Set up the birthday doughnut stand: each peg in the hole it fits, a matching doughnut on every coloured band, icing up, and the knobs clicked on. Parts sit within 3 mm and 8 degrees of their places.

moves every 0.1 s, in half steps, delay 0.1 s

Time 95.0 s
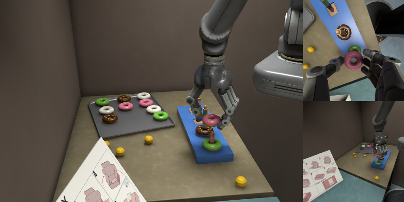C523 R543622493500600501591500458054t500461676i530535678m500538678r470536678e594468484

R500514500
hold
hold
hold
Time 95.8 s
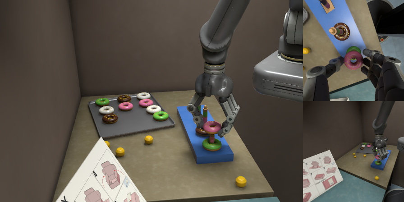C523 R543628493501600500591500458054t500461676i530535678m500538678r470536678e587472481

R500538500
R500528500
R502518501
R500508500r500499500
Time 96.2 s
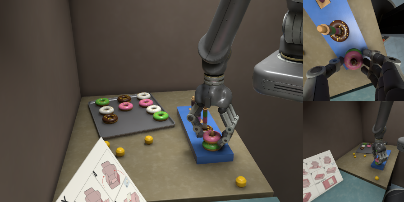C523 R543635493500600500591500458054t500461676i530535678m500538678r470536678e580475480

R500502500t500501500m500499500
Rt500499500i500501500m500501500r500501500
Rt500498500i500503500m500502500r500503500
Rt500496500i500504500m500504500r500505500
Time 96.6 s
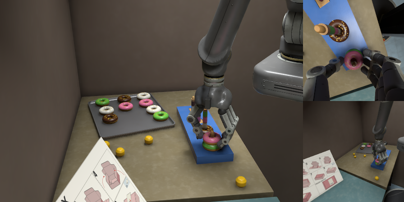C523 R543636493500600500591500458056t500460676i530536678m500539679r470536678e579476480

Rt500495500i500505500m500505500r500506500
Rt500492500i500508500m500507500r500508500
Rt500494500i500507500m500505500
hold
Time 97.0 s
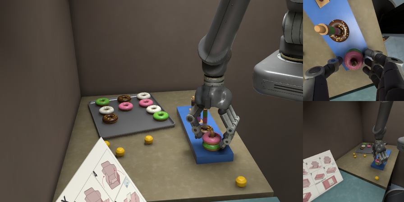C523 R543636493500600500591500458068t500454676i530543678m500545678r470544678e579476480

hold
hold
hold
R500488500
R499472502
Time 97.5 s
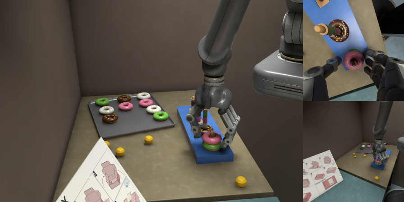C523 R543635493500600500591500458070t500452676i530545678m500546678r470545678e579476480

R499448504
R494428509m500499499
R480418522500502500500
R465420540500506500500
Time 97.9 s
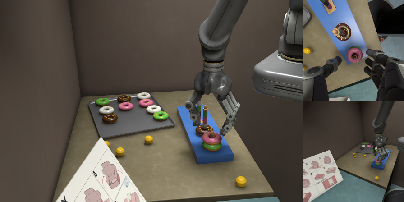C523 R541620495500600500591500458069t500452676i530545678m500545678r470545678e593468486

R449440559501506498500
R438464575503506499500
R432486581502508501500
R429502582500508500500
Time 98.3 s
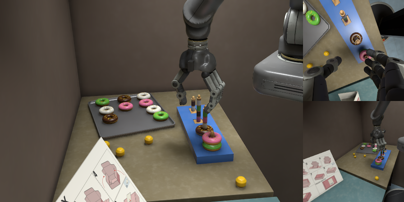C523 R528611510500600500588499453069t500452676i530545678m500545678r470545678e590467491

R431514583500508500500
R432520581502506501500
R433522579502506501500
R433522579501508503500
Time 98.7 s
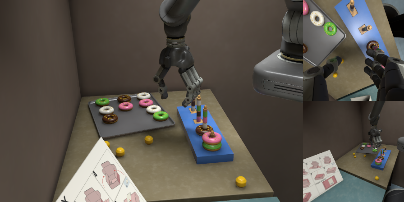C523 R513615528501600500586499449069t500452676i530545678m500545678r470545678e571475491

R432522581501508503500
R434520580499506502500
R434520580499506502500
R432522581501508503500
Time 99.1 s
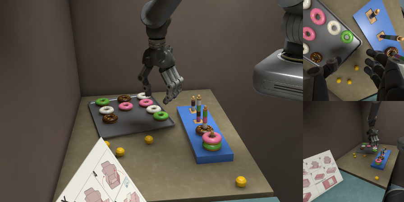C523 R498620546501600499583499444069t500452676i530545678m500545678r470545678e554485498

R433522579501508503500
R433520579501506503500
R433522579499506502500
R434524580500508500500
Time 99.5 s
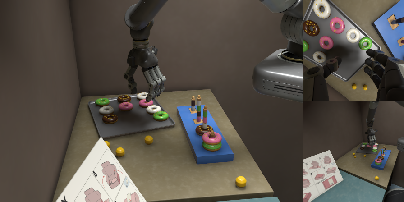C523 R485624562501600500580499441069t500452676i530545678m500545678r470545678e543494505

R434528580501508503500
R437532574501506503500
R447536563
R459540549501502503500
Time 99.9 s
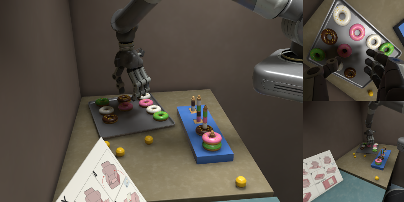C523 R471631579501600499577499436069t500452676i530545678m500545678r470545678e532509518

R477536525
R493526508
R498512499
hold
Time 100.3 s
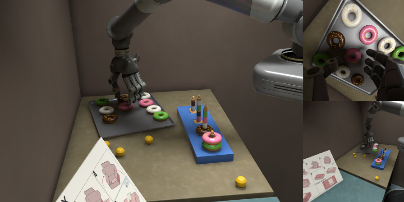C523 R467638584501600500577499436069t500452676i530545678m500545678r470545678e528519525

R501500498
hold
R500500500
R498506499500502500500
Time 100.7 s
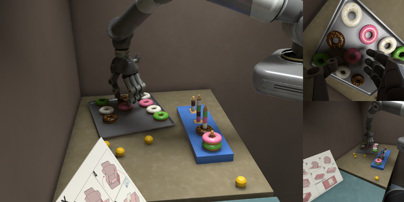C523 R467638584500600500577500436069t500452676i530545678m500545678r470545678e528518525

R498516499500504500500
R497530501500504500500
R497538501500504500500
R498532499
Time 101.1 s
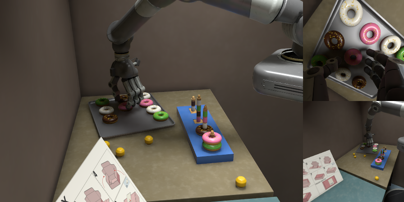C523 R467643584500600500575500434069t500452676i530545678m500545678r470545678e527521525

R498520499
R500512500
R502506501
R502502501
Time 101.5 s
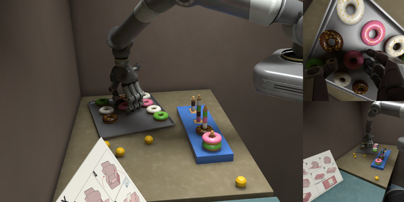C523 R466647584500600500575500433069t500452676i530545678m500545678r470545678e526525526

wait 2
Rt500505500i500495500m500495500r500495500
hold
Rt500505500r500495500
Rt500505500i500495500m500496500r500495500
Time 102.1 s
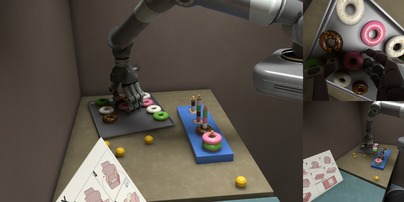C523 R467647584500600500575500433061t500456676i530541678m500541678r470541678e526525526

Rt500505500i500495500m500496500r500495500
Rt500502500i500499500m500500501r500499500
Rt500503499m500499500r500499500
Ri500501500
Rt500503500i500499500m500496500r500499500
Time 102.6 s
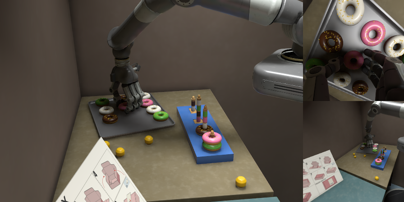C523 R467647584500600500575500433058t500459676i530539678m500540678r470538678e526525526

Ri500498500
R500500500r500499500
Rt500503500r500498500
Ri500499500m500496499
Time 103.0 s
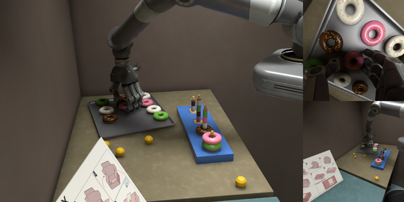C523 R466647584500600500575500433056t500460676i530537678m500539678r470537678e526525526

R500494500t500503499i500499500
R500484500t500503499i500498500
R509470495r500499500
R520458486500498500500m500496500
R539450477500494500500
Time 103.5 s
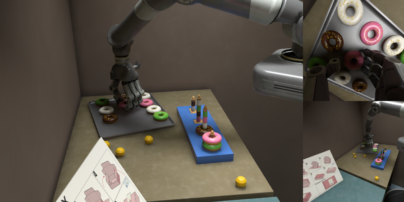C523 R468643583500600500575500434054t500461676i530535678m500539678r470536678e527519523

R561450466498488499500
R573452456498486499500
R578456453501484498500
R580460450501484498500
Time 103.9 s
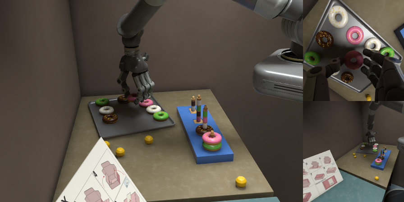C523 R479633576499600499579500439054t500461676i530535678m500538678r470535678e534507517

R582462450501484498500
R581464452499484497500
R581464452499484497500
R582464450499484497500
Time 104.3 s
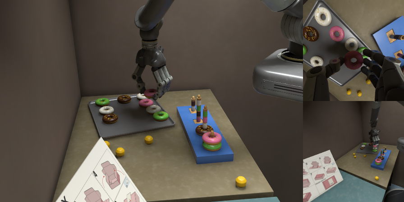C523 R497625565500600500586500450054t500461675i530535678m500538678r470535678e546491508

R584464449501484498500
R584466451501484498500
R581466452499484497500
R581468452499484497500
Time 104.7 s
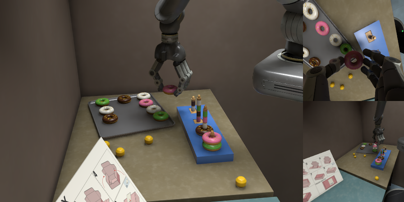C523 R515617554499600500592501461054t500461675i530535678m500538678r470535678e563477503

R579470452501484498500t500503500m500496499r500499500
R573476456501486498500
R561484464499490497500
R539498477
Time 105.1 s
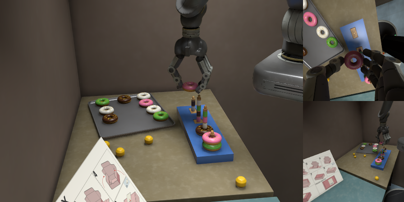C523 R532610543499600500596501472053t500461676i530535678m500538678r470535678e583466503

R517512489
R503514497501500498500
R500508500
hold
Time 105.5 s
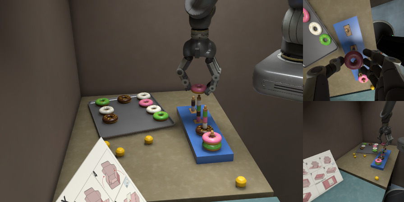C523 R538612540501600500597499474053t500461676i530535678m500538678r470535678e586465504

hold
hold
hold
R501510498
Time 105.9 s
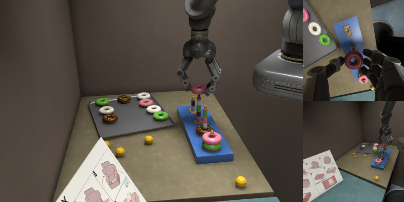C523 R538612540501600500597499474053t500462676i530535678m500538678r470535678e586465504

R501522496
R501538498
R502552501499498502500
R499566502
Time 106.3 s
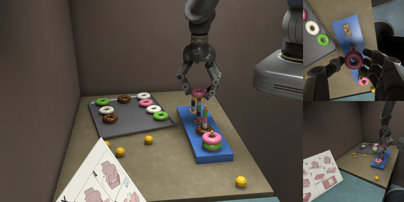C523 R538619539501600500597499474053t500462676i530535678m500538678r470534678e578469503

R499574502
R500574500
R502568501
R502548501
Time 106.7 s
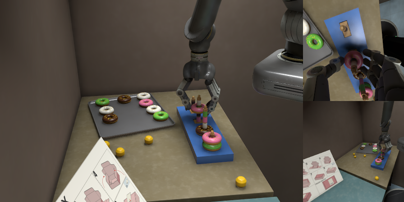C523 R538635539501600500597499475053t500462676i530535678m500538678r470534678e562477507

R500528500
R501516498500500500500
R501508498t500502500i500499500
Rt500501500m500499500
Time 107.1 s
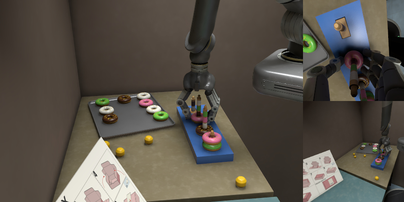C523 R538641539501600500597499475053t500462676i530535678m500538678r470534678e557480510

Rt500499500i500501500m500501500r500501500
Rt500498500i500503500m500503500r500503500
R500500500t500496500i500505500m500504500r500504500
Rt500495500i500505500m500504500r500505500
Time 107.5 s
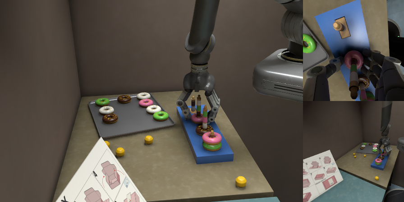C523 R538641539500600500597500475056t500460676i530536678m500540678r470536678e557480510

Rt500492500i500509500m500507500r500509500
Rm500505500
Rm500503500
hold
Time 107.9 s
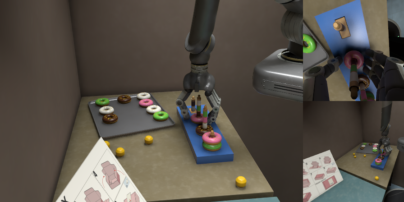C523 R538641539500600500597500475069t500454676i530544678m500546678r470544678e557480510

hold
hold
R500488500
R499472502
R499448502
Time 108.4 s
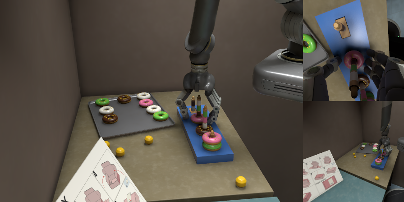C523 R538640539500600500597500475070t500452676i530546678m500546678r470545678e558479509

R496426500
R487408501500502500500
R475402503500504500500
R453412510500504500500
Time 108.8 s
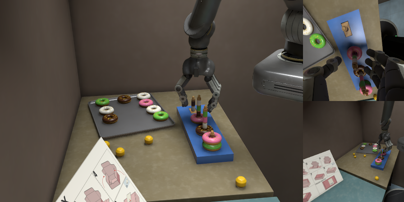C523 R536622540500600499596500474070t500452676i530546678m500546678r470545678e577469503

R432430514501504498500
R412460517501506498500
R398488520503506499500
R395512521502506501500
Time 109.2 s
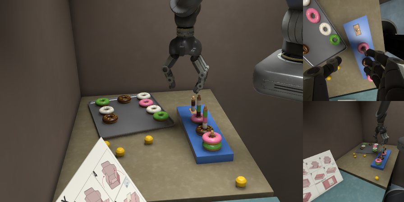C523 R523610542500600499596500471070t500452676i530546678m500546678r470545678e577469501

R396528519499506502500
R399536521499506502500
R399538521499506502500
R400540519499506502500
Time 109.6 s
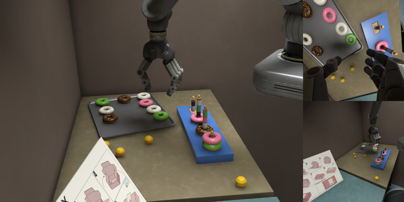C523 R497616548501600500594499466070t500452676i530546678m500546678r470545678e553485500

R400540519499506502500
R400540519501506503500
R400540519501506503500
R401542517500506504500
